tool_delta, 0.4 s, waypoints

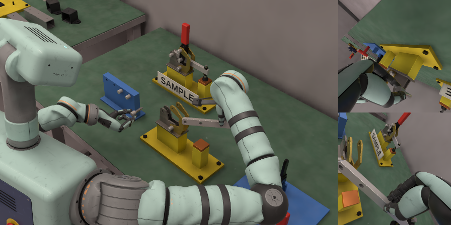R 158 831 944, 0 100 -4, 20 4 98, 3, tips 13 29 104, 18 45 106, 5 46 106. L -108 909 1056, 71 7 70, -63 -38 67, 2, tips 13 -29 104, 13 -50 105, 6 -37 53. Base. Camera 1034, 1 65 76, 100 -1 0

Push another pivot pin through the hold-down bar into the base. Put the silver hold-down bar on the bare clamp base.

R562519462501503548497t505536479i498475487m499486492 L464443506502499480498t501488496i502512496m500500500 B500500500
